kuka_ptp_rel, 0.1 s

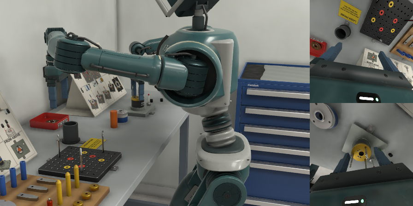R joints 75 102 -85 122 -93 81 -11, 289 -454 80, 0 -1 -100, 52 -85 0, 72. L joints 102 15 -94 82 -79 91 -113, 483 21 187, 0 0 -100, 0 100 0, 110. Torso joints 402. Base. Camera 28 1324 570, 10 -95 -28, -99 -10 1

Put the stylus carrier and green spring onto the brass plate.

R: PTP_REL {A1 0.65, A2 0.18, A3 1.69, A4 0.10, A5 1.18, A6 2.03, A7 -0.14}
L: PTP_REL {A1 -0.01, A2 -0.03, A3 -0.01, A4 -0.06, A5 0.00, A6 0.00, A7 -0.03}
